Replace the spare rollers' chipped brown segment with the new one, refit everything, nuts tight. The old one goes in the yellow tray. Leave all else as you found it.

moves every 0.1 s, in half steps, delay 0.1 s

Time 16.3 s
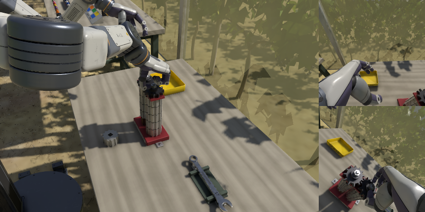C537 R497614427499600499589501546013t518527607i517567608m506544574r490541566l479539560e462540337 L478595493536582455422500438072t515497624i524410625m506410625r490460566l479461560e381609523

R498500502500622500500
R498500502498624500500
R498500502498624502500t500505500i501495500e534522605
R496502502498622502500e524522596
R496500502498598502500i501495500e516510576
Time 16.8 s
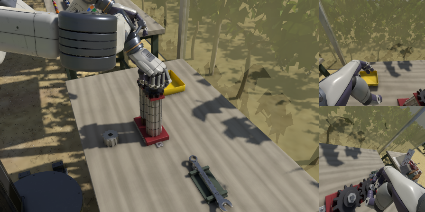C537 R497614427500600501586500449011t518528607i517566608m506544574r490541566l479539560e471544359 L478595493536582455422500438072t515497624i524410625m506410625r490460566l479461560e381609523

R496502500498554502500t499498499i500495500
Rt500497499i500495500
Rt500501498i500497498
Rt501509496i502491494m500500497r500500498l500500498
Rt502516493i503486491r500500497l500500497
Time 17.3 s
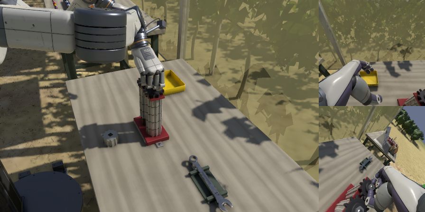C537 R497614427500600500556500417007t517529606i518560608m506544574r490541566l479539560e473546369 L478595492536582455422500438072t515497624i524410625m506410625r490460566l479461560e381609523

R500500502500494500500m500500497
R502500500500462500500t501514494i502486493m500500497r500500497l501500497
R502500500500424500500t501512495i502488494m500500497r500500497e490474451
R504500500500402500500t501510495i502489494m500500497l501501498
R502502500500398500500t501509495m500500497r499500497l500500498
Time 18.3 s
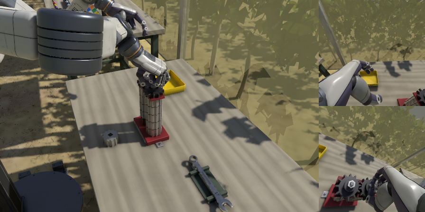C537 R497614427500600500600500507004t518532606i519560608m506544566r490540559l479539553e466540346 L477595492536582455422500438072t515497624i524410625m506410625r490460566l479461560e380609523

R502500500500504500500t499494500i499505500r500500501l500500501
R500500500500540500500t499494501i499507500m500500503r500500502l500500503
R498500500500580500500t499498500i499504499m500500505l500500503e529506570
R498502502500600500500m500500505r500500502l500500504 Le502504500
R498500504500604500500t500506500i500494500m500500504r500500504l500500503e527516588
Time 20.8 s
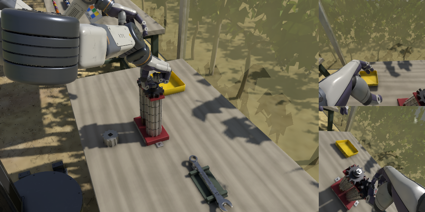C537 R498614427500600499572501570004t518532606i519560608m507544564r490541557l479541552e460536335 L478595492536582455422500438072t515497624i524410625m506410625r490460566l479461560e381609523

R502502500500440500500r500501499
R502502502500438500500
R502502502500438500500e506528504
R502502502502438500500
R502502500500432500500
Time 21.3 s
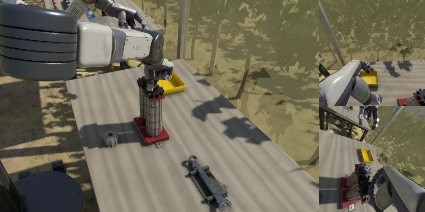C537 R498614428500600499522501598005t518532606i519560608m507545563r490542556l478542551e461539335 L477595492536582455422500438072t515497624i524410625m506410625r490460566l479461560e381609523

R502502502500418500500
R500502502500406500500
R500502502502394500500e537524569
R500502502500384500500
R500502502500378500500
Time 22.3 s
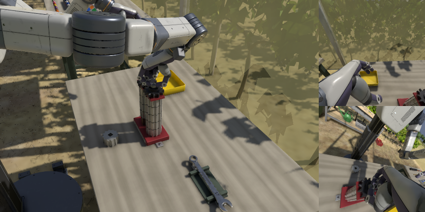C537 R497613429500600501400500501005t519532606i518560608m507545563r490542556l478542551e473547372 L477595493536582455422500438072t515497624i524410625m506410625r490460566l479461560e381609523

Rt500496501i501503500r500499500
R500502498496500500500t499494501i500505500
R502500498496542500500t499494501i500506499m500499505r500499502l500499503
R502500500498588500500t499498500i499504500m500499506r500499506e491500435
R504500496500618500500m500501507l501497504
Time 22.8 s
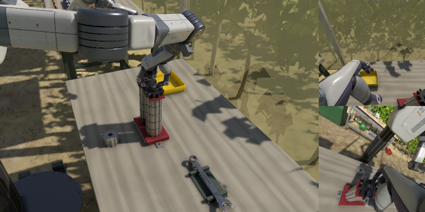C537 R497614429500600500400500501012t519527607i518565608m507544564r490541557l478541552e473547372 L478595493536582455422500438072t515497624i524410625m506410625r490460566l479461560e381609523

R502498494502624500500t499501499i499500500m500500506l501499505e475494392
R502498496502626500500m500500505r500500502
R502498498502624500500r500500502e458484392
R500498498502614500500m500500502r500500502l500500502
R500498498500606500500r500500502e463466431 Le500502500
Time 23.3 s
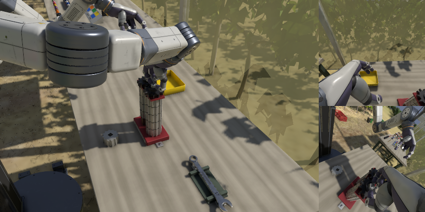C537 R498614428500600499458501591013t517527606i517567608m507544573r490540564l479540558e465544342 L478595492536582455422500438072t515497624i524410625m506410625r490460566l479461560e381609523

R500498498500594500500r500500502e470456449
R500498500502578498500
R498500500502568500500
R498500500502562500500
R498500498500562500500e493494489
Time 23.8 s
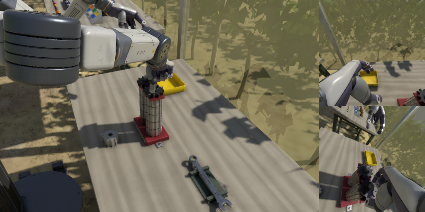C537 R498614428500600499522501597013t517527606i517567608m507544574r490540566l479539560e460537336 L478595493536582455422500438072t515497624i524410625m506410625r490460566l479461560e381609523

R498500498500562500500e495516490
R500500498500566500500
R502500498500568500500
R502500500500578500500
R502500500500592500500
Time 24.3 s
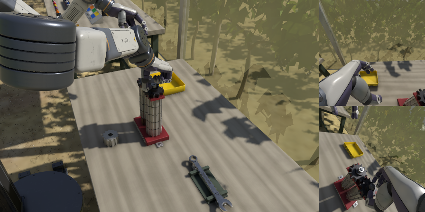C537 R497614427499600499574501567013t517527606i517567608m507544574r490540566l479539560e460539335 L478595492536582455422500438072t515497624i524410625m506410625r490460566l479461560e381609523

R500500500500606498500e535512561
R498500500500616498500
R498498502498620500500e546508600
R498500502498622502500
R498500502498622500500t500505500i500495500e535516609
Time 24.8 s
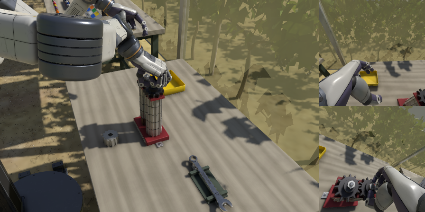C537 R497614427500600501600500490013t517527606i517567608m507544574r490540566l479539560e468542349 L478595493536582455422500438072t515497624i524410625m506410625r490460566l479461560e381609523

R496502502498622500500
R496500502498602502500i501495500e518510582
R496502500498558502500t500497500i501495500
Ri501495500
Rt500499500i500498499
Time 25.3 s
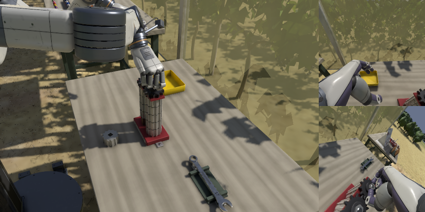C537 R497614427501600500556500417008t517530606i518561608m507544574r490540566l479539560e473545369 L478595493536582455422500438072t515497624i524410625m506410625r490460566l479461560e381610523

R500500500500500502500t500504498i500497497m500500498r500500498l500500498
Rt501508497i501495496m500500497r500500497
R500500502i501494497m500500497l501500497
Rt501507498i501493497m500500497r500500497
Rm500500497r500500497l501501498
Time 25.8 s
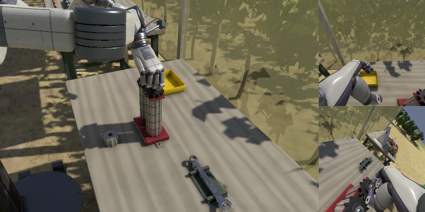C537 R497614427500600500556500417005t517531605i518560607m507544571r490540563l479539558e473545369 L478595493536582455422500438072t515497624i524410625m506410625r490460566l479461560e381609523

R502500500500478500500i502492497m500500497l500500498
R502502500500436500500m500500497r500500497l500500498
R504502498500398500500m500500497l500500498e484478424
R504502498500380500500e475474406
R504502500500378500500i501492496m500500497r500501498l500501498
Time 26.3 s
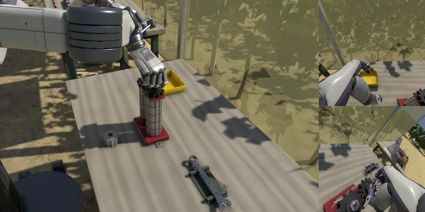C537 R497614427500600500582500443004t517532606i519560608m507544567r491540559l479540554e472543362 L477595493536582455422500438072t515497624i524410625m506410625r490460566l479461560e381610523

R504502500500378500500e460484399
R504502500502380500500
R504502500502382500500m500501498r499501498l500501498
R502502502502392500500e466478445
R502502502500412500500
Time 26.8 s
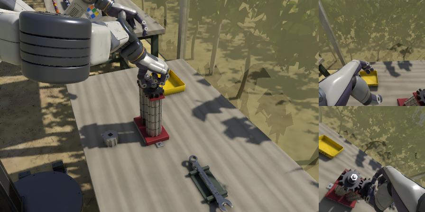C537 R497614427499600499586501550005t518532606i519560608m507545563r490542557l478541552e461538336 L477595492536582455422500438072t515497624i524410625m506410625r490460566l479461560e380609523

R502502502502428500500i500492496r500502499
R502502500502436500500
R502502500502438500500
R504502500500440500500e504514504
R502502502500438498500e502538498
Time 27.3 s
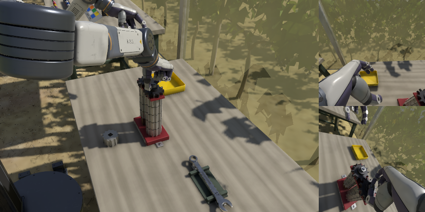C537 R498613428499600500542500591005t518532606i518560608m507545562r490543555l478542551e460535335 L477595493536582455422500438072t515497624i524410625m506410625r490460566l479461560e381609523

R502502502500438498500
R502502502500434500500
R502502502500420502500
R500502502500408502500
R500502502500394500500
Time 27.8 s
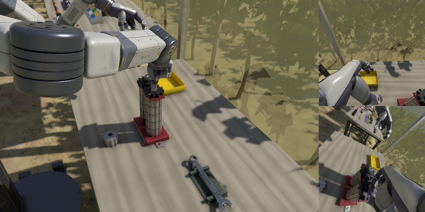C537 R498613428500600499484501599005t519532606i518560608m507545562r490543555l478542551e463545340 L477595493536582455422500438072t515497624i524410625m506410625r490460566l479461560e381609523

R500502502500384500500e543520592
R500502502500378502500
R500502502500376502500e535508611
R498502502500376500500
R498502500498380500500t499505498i501493496e520498602
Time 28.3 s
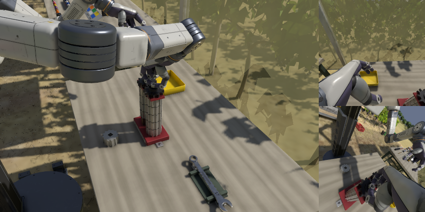C537 R497613428500600501414500550005t519532606i518560608m507545562r490543555l478542551e471548359 L477595493536582455422500438072t515497624i524410625m506410625r490460566l479461560e381609523

R500502500498414500500t500502499i501497499
R500502500496456502500t500499500i500501500
R500502500498486500500t500497501i500503500
R502502498498498500500t499495501i499505500
R502502500498538500500t499494502i499506500m500499504r500498504l500499503
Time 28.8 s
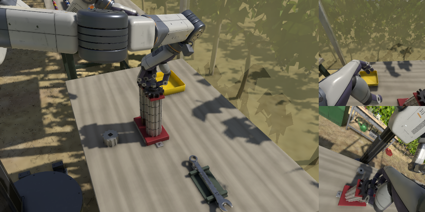C537 R497613429500600501400500492007t519531606i518562608m507545562r490543555l478542551e474548373 L477595493536582455422500438072t515497624i524410625m506410625r490460566l479461560e381609523

R502500500498586500500t499497500i499504500m500499506r500499503e491500437
R502498496500616500500t499500499m500500507r500498507l501498506
R502498494500624500500m499500506r500499504l500499504e473494389
R502500496500624500500m499500506l500500502
R502500498500624500500r500500502l500500502e457484390
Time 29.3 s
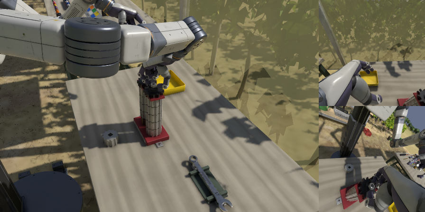C537 R498614428501600499423501564013t517527607i517567608m506544571r490541562l478539556e469547352 L478595492536582455422500438072t515497624i524410625m506410625r490460566l479461560e381609523

R500498498502616500500
R500498498502604500500i500499500r500500502e464470425
R500498498502594500500r500500502l501500502e470460449
R500498498502580498500
R498500500502570498500
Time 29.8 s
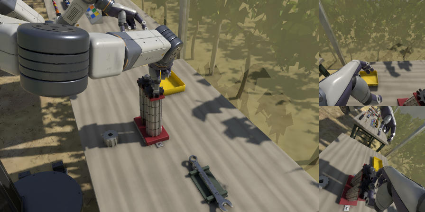C537 R498614428500600499504501600013t517527606i517567608m506544574r490541565l479539559e461540336 L477595492536582455422500438072t515497624i524410625m506410625r490460566l479461560e381609523

R498500500500564500500r500499501
R498500500500564502500e493488489
R498500500500566500500
R500500498500568500500
R502500498500570500500
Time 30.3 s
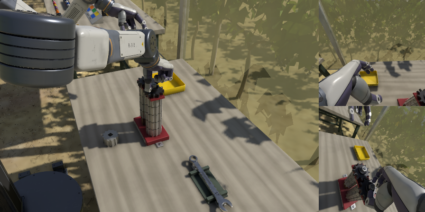C537 R497614428500600499552501586012t517528606i517567608m506544574r490540566l479539560e459537334 L478595493536582455422500438072t515497624i524410625m506410625r490460566l479461560e381609523

R502500498500580500500
R500500500500594498500
R500498500500608498500e535512559
R500498502500616498500
R500500502500622500500e546510600
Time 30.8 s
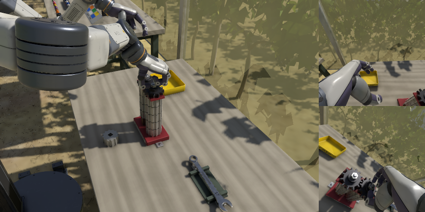C537 R497614427500600500596500529012t517528606i517567608m506544574r490540566l479539560e463541340 L478595492536582455422500438072t515497624i524410625m506410625r490460566l479461560e381609523

R498502502498622502500
R496502500498622502500t500505500i501495500e534518605
R496500502498622502500e526518602
R496500502498598502500i500494500e516510578
R498500502498554502500t500498500i500494500
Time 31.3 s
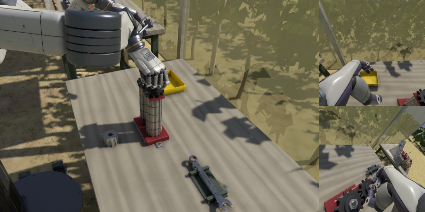C537 R497613427500600501574501433009t517530607i518564608m506544574r490540566l479539560e472544364 L478595493536582455422500438072t515497624i524410625m506410625r490460566l479461560e381609523

Rt500497499i500499499
R498502498t501501498i501497497m500500499r500500499l500500499
Rt501506497i501495496m500500497r500500497l500500497
Rt501507497i501493496
R500500502498492500500t500504499i501495498m500500497r500500497
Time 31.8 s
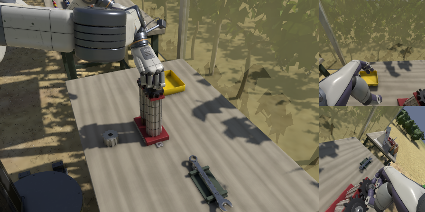C537 R497614427500600500556500417006t518531605i518560607m506544572r490540565l479539558e473545369 L478595492536582455422500438072t515497624i524410625m506410625r490460566l479461560e380609523

R502500500500454500500t500505499i501493498m500500497r500500497l501501498
R502500498500412500500m500500497l501501498
R502500498500386500500t501505498i501492497m500500497r500500497l501501498e479472410
R502502498500378500500t501506497m500500497r500500497l500500498
R504502500500378500500m500500497l500500498e462480395
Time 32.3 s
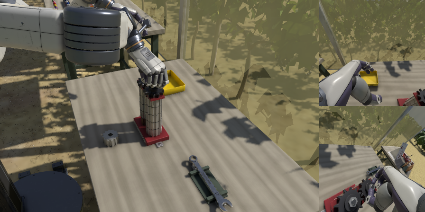C537 R497613427500600500593500463005t518532606i518560608m506544567r491540560l479541555e470541354 L477595493536582455422500438072t515497624i524410625m506410625r490460566l479461560e380608523

R504502500500378500500m500500497r500501497l500500498
R504502500500378500500e455488412
R502504500502384500500m500501498l500501498e461476433
R502502500502402500500
R502502500502422500500r499501499
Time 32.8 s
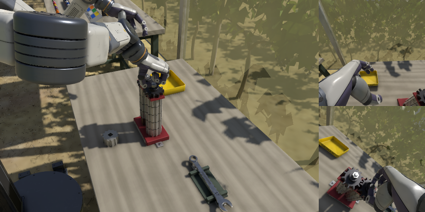C537 R497613427500600499580501560005t518532606i518560608m506544563r491541557l479541552e461536336 L478595492536582455422500438072t515497624i524410625m506410625r490460566l479461560e380608523

R502502500502434500500
R502502500502438500500
R504502500500438500500t500506497r500502500
R504502500500440500500e506520506
R504502500500440500500
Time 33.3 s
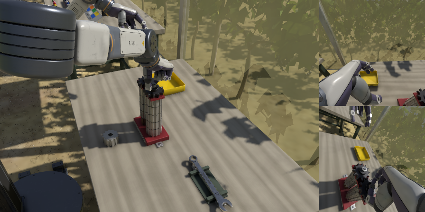C537 R498613428500600499535501594005t518532606i518560608m506545563r490542556l478542551e460535335 L477595493536582455422500438072t515497624i524410625m506410625r490460566l479461560e380608523

R502502500500436500500
R502502502500424500500
R502502502500412500500
R502502502500398502500e535530565
R502502502500388502500
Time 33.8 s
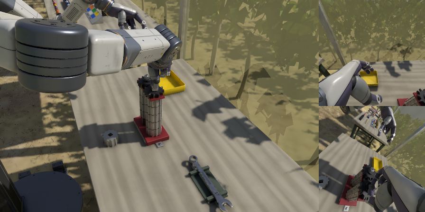C537 R498613428501600499473501596005t519532606i518560608m506545563r490543556l478541551e465544343 L477595492536582455422500438072t515497624i524410625m506410625r490460566l479461560e380608523

R500502502500380502500e542516602
R500502502500378502500
R500502502500376500500
R498502502500374500500e525502612
R500502500498402502500t499503498i501496498
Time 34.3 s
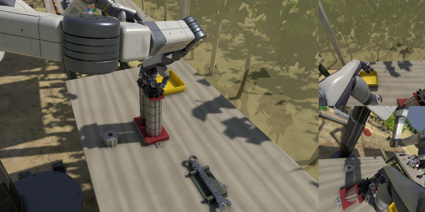C537 R497613428501600501407500537005t519532606i518560608m506545563r490543556l478541551e472547362 L477595492536582455422500438072t515497624i524410625m506410625r490460566l479461560e380608523

R500502500496444502500t499500500i500499500
Rt500497500i500502500
R500502500498494500500t500495502i499504500
R502502500498524500500t500495501i500505500
R502500500498572500500t500497500e492504445
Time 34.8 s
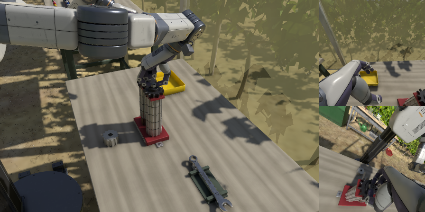C537 R497613428500600501400500492009t519530606i518562608m506545563r490543556l478541551e474546373 L478595492536582455422500438072t515497624i524410625m506410625r490460566l479461560e380608523

R502500498500608500500i500502500m500499505r500500503l500498502e485498411
R502498496500622500500t499500499m500500506r500498506l500498505
R502498496502624500500m500500506r500499504l501498505e467492387
R502498498502624500500m500500506r500498505l500500503
R502498498502618500500m500499505r500498504l500500502e460478402
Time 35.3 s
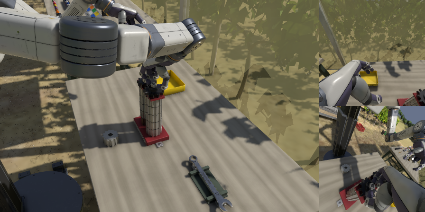C537 R498614428500600499426501567013t518527606i518566608m506544568r490542561l478539555e469546354 L478595492536582455422500438072t515497624i524410625m506410625r490460566l479461560e380609523

R500498498500608500500m500499504l500500502
R500500498500600500500r500500502l501499503e467458441
R500498500502586498500r500500502l501500502
R500498500502572498500r500500501
R498500500502564500500l500500501
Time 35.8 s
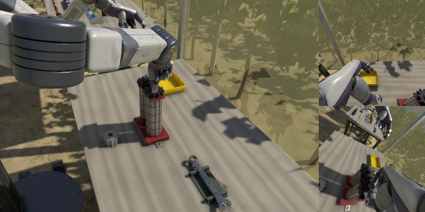C537 R498614428501600499513501599012t518527606i518566608m506543574r490540566l479539559e461536336 L478595492536582455422500438072t515497624i524410625m506410625r490460566l479461560e380609523

R498500498500562502500e491484487
R498500498500562502500e493510487
R500500498500564500500
R500500498500566498500
R502500500500572498500
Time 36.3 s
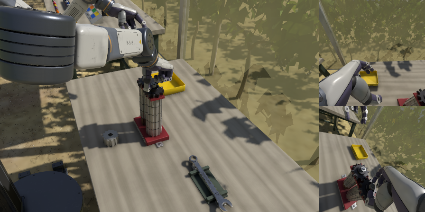C537 R497614427499600499557501582012t518527606i518566608m506543574r490540566l479539560e459536334 L478595493536582455422500438072t515497624i524410625m506410625r490460566l479461560e380609523

R502500502500588500500
R500500500500602500500
R498498500500612500500e540510573
R498500500500618498500
R498500502498622500500e546512604
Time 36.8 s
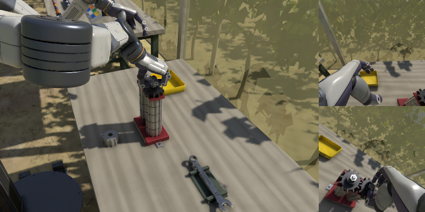C537 R497613427499600500600501510012t518527606i518566608m506543574r490540566l479539560e467541347 L478595492536582455422500438072t515497624i524410625m506410625r490460566l479461560e380608523

R498502502498624500500t500505500i501495500
R498500502498624502500e530520605
R496500502498616502500i500495500e521516592
R498500502498576502500t500498500i500495500
R498500500t500499499i500499499
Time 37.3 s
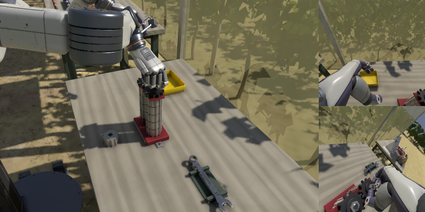C537 R497613427500600501567500426007t518530607i518562608m506543574r490540566l479539560e473545366 L478595493536582455422500438072t515497624i524410625m506410625r490460566l479461560e380608523

Rt500501499i501496498m500500499r500500499l500501499
R498500500500500500500t500506498i501494496m500500497r500500497l501500497
Rt500507497i501493496l501500497
Ri501494497m500500497r500500497l501501497
R500500500500476500500t501507498i502492497m500500497r500500497l501500497e499486488
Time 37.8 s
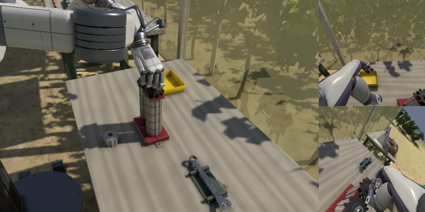C537 R497613427500600500556500417005t517532606i518560607m506543571r490540563l479539557e473546369 L478595492536582455422500438072t515497624i524410625m506410625r490460566l479461560e380608523

R502500498500430500500m500500497r500500497l500500498
R504500498500394500500m500500497r500500497l500500498
R504502498500380500500t501506497m500500497r500500497l500500498e475474408
R504502500500380500500
R504502500500378500500i500492496m500500497r500501498l500501498
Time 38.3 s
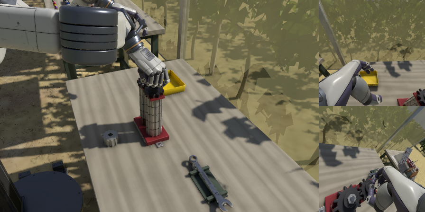C537 R497613427500600500596500473004t518532606i519560608m506543566r491540559l479539553e469540352 L477595492536582455422500438072t515497624i524410625m506410625r490460566l479461560e380608523

R504502500500378500500e454490402
R502502500500380500500
R502502500502392500500m500501498r499501499l500501499e466476445
R502502500502412500500
R502502500502430500500
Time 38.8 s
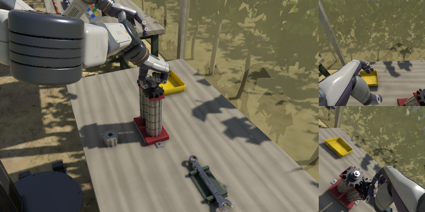C537 R497613427500600499580501560004t518532606i518560608m506544564r490541557l479541552e461537336 L478595493536582455422500438072t515497624i524410625m506410625r490460566l479461560e380608523

R502502500500438502500m500501500r500501499
R502502500500440500500
R504502500500440500500e502520500
R504502500500440500500e502540498
R502502500500440500500
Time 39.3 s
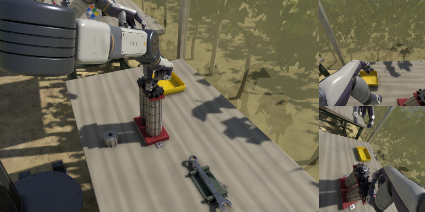C537 R498613428500600499531501595005t518532606i518560608m506545563r490542556l478541551e460537335 L477595493536582455422500438072t515497624i524410625m506410625r490460566l479461560e380609523

R502502500500434500500
R502502502500420500500
R502502502500406502500
R502502502500394502500
R500502502500384502500e543520594
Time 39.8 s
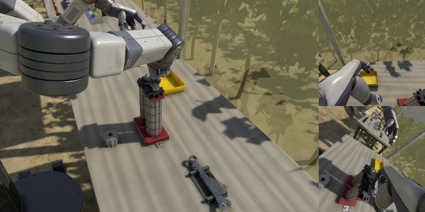C537 R498613428500600499466501594005t518532606i518560608m506545563r490542556l478541551e465546344 L477595492536582455422500438072t515497624i524410625m506410625r490460566l479461560e380609523

R500502502500378500500
R500502502500376500500e535508611
R498502502500376500500
R498502500498382502500t499505498i501493497r500501499e522496606
R500502500498418502500t500502499i501497499r500501500
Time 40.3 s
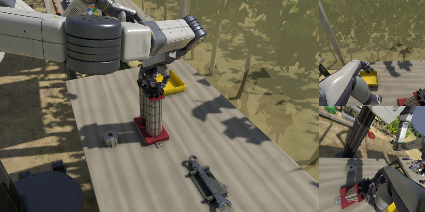C537 R497613428501600501404501529005t518532606i518560608m506545563r490542556l478541551e472547364 L477595492536582455422500438072t515497624i524410625m506410625r490460566l479461560e380609523

R500502500496460500500t500499500i500501500r500499500
Rt500496501i500503500r500499500
R502502500498502500500t500494501i499505500
R502502500498542500500t499494501i499506499m500499505r500498502l501498502
R502500500500588500500t499498499m500498507r500499506l500498505e491504433 L500500500
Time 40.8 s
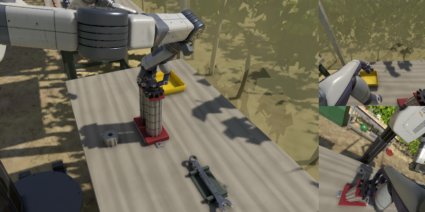C537 R497613429500600500400500495012t519528607i518564608m506545563r490541556l478541551e473547371 L478595493536582455422500438072t515497624i524410625m506410625r490460566l479461560e380608523

R502500496500618500500i500502500m500498508r500499505l500498505
R502498496500624500500m500500506r500500504e473496391
R502498496500624500500i500499500m500500504r500500502
R502498498502622500500r500500502l501500502e458482392
R500500498502614500500m500500502r500500502
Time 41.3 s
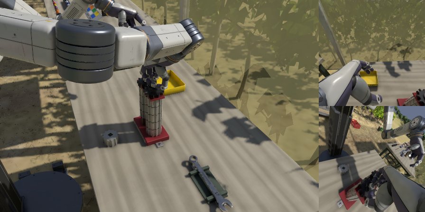C537 R498613428500600499440501580013t518527606i517567608m506543573r490540562l478539556e467546347 L478595492536582455422500438072t515497624i524410625m506410625r490460566l479461560e380609523

R500498498502604500500r500500502e464472427
R500498498502592500500r500500502l500500502e472460452 Le498494498
R500500498502578498500r500500502
R498500500500568500500
R500498500500564500500
